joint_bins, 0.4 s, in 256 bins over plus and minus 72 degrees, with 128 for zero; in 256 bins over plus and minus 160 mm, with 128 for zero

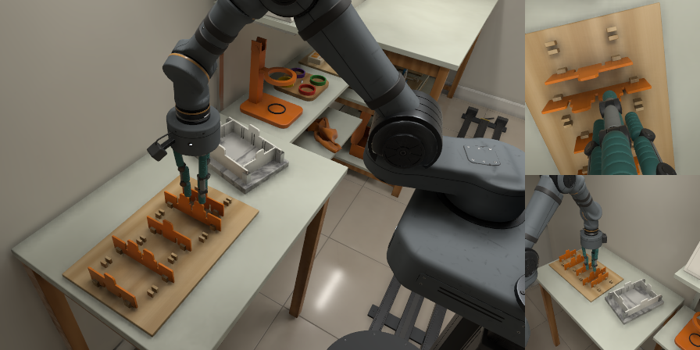R joints -23 9 40 106 -11 41 62, 565 145 905, 0 -1 -100, -86 -51 1, 28. Torso joints 795. Camera 139 644 1535, 36 -66 -66, -85 -53 7

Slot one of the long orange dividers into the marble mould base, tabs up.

128 128 130 127 129 127 128 57 128
